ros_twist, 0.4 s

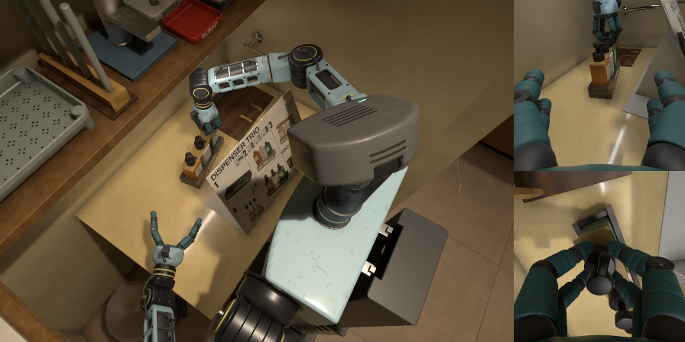R 535 -236 142, 0 0 -100, -97 24 0, 12, tips 19 -13 132, 19 16 132, -19 14 132, -19 -14 132. L 408 98 164, 44 -90 -7, -89 -43 -13, 112, tips 19 66 131, 19 -66 131, -19 -66 131, -19 66 131. Base. Camera 85 240 1099, 20 -40 -90, -85 -52 4

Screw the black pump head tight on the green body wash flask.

right_twist: {linear: {x: -0.001, y: -0.001, z: 0.002}, angular: {x: 0.00, y: 0.01, z: 0.00}}
right_gripper: {position: 0.000}
right_thumb: {thumb_x: 0.001, thumb_y: 0.029, thumb_z: -0.013}
right_index: {index_x: 0.000, index_y: -0.032, index_z: -0.020}
right_middle: {middle_x: 0.000, middle_y: -0.032, middle_z: -0.021}
right_ring: {ring_x: 0.000, ring_y: 0.033, ring_z: -0.020}
left_twist: {linear: {x: 0.000, y: 0.000, z: 0.000}, angular: {x: 0.00, y: 0.00, z: 0.00}}
left_gripper: {position: 0.112}
left_thumb: {thumb_x: 0.000, thumb_y: 0.000, thumb_z: 0.000}
left_index: {index_x: 0.000, index_y: 0.000, index_z: 0.000}
left_middle: {middle_x: 0.000, middle_y: 0.000, middle_z: 0.000}
left_ring: {ring_x: 0.000, ring_y: 0.000, ring_z: 0.000}
cmd_vel: {linear: {x: 0.000, y: 0.000}, angular: {z: 0.000}}
